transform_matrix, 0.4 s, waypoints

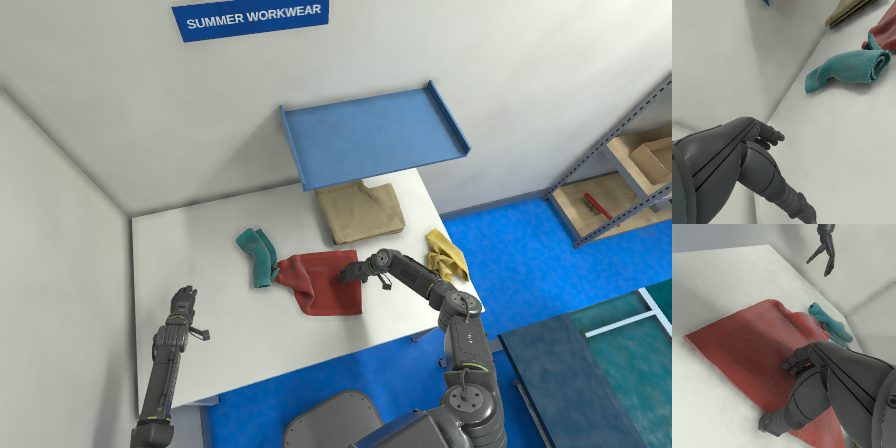R 515 -273 14, 0 1 -100, 42 91 0, 61, tips 12 2 105, 18 76 105, 3 76 105, -10 77 102, -23 78 91. L 649 244 103, 23 8 -97, -89 42 -18, 81, tips 13 11 103, 18 -87 105, 3 -90 106, -11 -90 102, -23 -85 87. Base. Camera 219 26 1214, 39 -26 -88, -46 -89 6
right matrix: -0.910 0.416 -0.001 0.515 0.416 0.910 0.006 -0.273 0.003 0.005 -1.000 0.014; gripper: 0.061; thumb: 0.012 0.002 0.105; index: 0.018 0.076 0.105; middle: 0.003 0.076 0.105; ring: -0.010 0.077 0.102; little: -0.023 0.078 0.091
left matrix: -0.395 -0.889 0.230 0.649 -0.903 0.422 0.081 0.244 -0.169 -0.176 -0.970 0.103; gripper: 0.081; thumb: 0.013 0.011 0.103; index: 0.018 -0.087 0.105; middle: 0.003 -0.090 0.106; ring: -0.011 -0.090 0.102; little: -0.023 -0.085 0.087
base: 0.000 0.000 0.000

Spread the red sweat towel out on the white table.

right matrix: -0.910 0.416 -0.002 0.516 0.416 0.910 0.003 -0.273 0.003 0.001 -1.000 0.011; gripper: 0.055; thumb: 0.012 0.006 0.105; index: 0.018 0.072 0.105; middle: 0.003 0.072 0.105; ring: -0.010 0.074 0.102; little: -0.023 0.074 0.092
left matrix: -0.393 -0.890 0.230 0.649 -0.904 0.420 0.080 0.244 -0.168 -0.176 -0.970 0.103; thumb: 0.013 0.010 0.104; index: 0.018 -0.089 0.105; little: -0.023 -0.087 0.086
